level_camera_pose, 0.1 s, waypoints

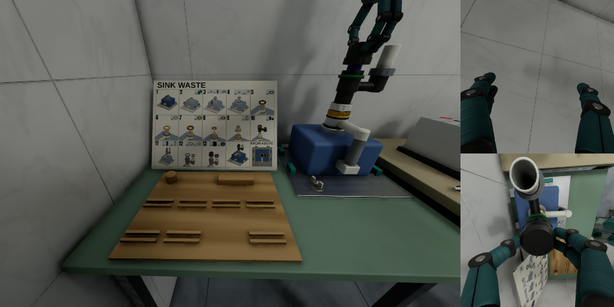R 333 -53 472, -2 100 1, -3 1 -100, 48, tips 0 -32 145, 12 33 146, -12 32 146. L -145 -618 117, -77 10 63, 20 97 10, 126, tips 0 75 145, 12 -74 147, -12 -74 147. Base. Head -27 29. Camera 283, 0 48 88, 100 0 0
R583487368498600501497501400048t500500500i500500500m500500500 L464345279423510563520597510126t500500500i500500500m500500500 B500500500 E500500

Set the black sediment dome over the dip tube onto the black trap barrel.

R583490368498600502497502400033t500514497i500489498m500490498 E503499
